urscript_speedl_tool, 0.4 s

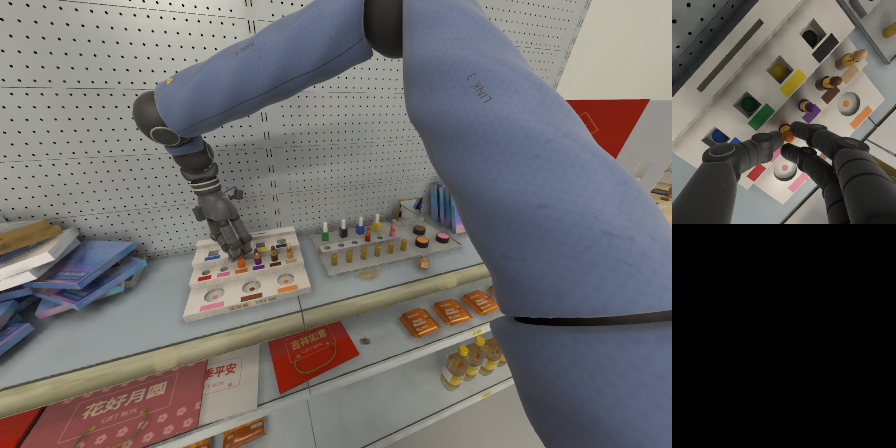R -278 358 504, 13 99 -1, 85 -11 -52, 0, tips 0 -11 176, 15 17 178, -15 7 175. Base. Head -18 28. Camera 451, 0 47 88, 100 0 0

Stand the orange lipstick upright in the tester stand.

speedl(in_tool([0.000, -0.002, 0.020, 0.00, 0.00, 0.00]), a=5)
rq_move(255)
set_thumb([0.000, 0.000, 0.000])
set_index([0.000, 0.000, 0.000])
set_middle([0.000, 0.000, 0.000])
set_base([0.000, 0.000, 0.000])
set_head([0.00, 0.00])
